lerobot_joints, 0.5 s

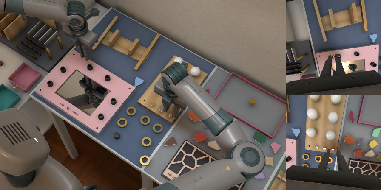R joints 79 37 -80 109 83 -96 76, 570 -161 849, 0 0 -100, -7 -100 0, 28. L joints 110 40 -123 103 102 -68 52, 607 251 861, 0 0 -100, -7 -100 0, 14. Torso joints 621. Base. Camera -43 -431 2226, 40 25 -88, 51 -86 -2
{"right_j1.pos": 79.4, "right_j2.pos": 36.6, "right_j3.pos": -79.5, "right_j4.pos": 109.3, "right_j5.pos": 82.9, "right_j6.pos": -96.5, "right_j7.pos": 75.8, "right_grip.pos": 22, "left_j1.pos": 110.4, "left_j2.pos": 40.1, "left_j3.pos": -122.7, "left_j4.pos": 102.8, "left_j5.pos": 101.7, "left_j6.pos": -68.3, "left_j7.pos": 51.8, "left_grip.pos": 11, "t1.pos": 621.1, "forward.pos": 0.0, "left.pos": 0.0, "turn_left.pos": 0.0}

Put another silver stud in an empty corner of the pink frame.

{"right_j1.pos": 78.2, "right_j2.pos": 36.2, "right_j3.pos": -80.2, "right_j4.pos": 108.9, "right_j5.pos": 81.5, "right_j6.pos": -95.4, "right_j7.pos": 75.7, "right_grip.pos": 22, "left_j1.pos": 109.4, "left_j2.pos": 46.3, "left_j3.pos": -125.3, "left_j4.pos": 99.7, "left_j5.pos": 100.1, "left_j6.pos": -67.7, "left_j7.pos": 43.2, "left_grip.pos": 6, "t1.pos": 621.4, "forward.pos": 0.0, "left.pos": -0.1, "turn_left.pos": 0.0}
